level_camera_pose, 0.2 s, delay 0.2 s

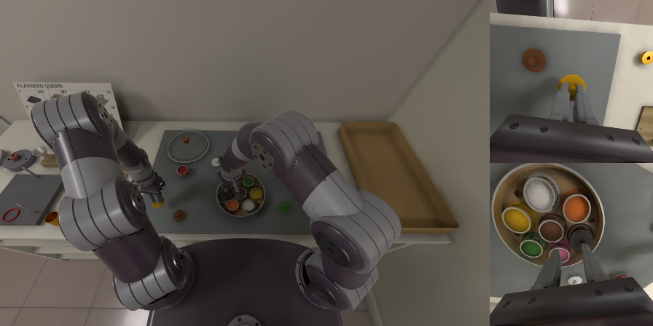R -56 684 370, -9 99 14, -87 0 -50, 38. L -343 706 321, -3 99 -13, -99 -1 13, 13. Base. Head 0 55. Camera 791, 0 82 57, 100 0 0
R486671342491599514413500450038 L414677330497599487401499513013 B500500500 E500500

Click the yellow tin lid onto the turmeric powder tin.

R511670347493599511415499448038 L436668333497599487403500523000
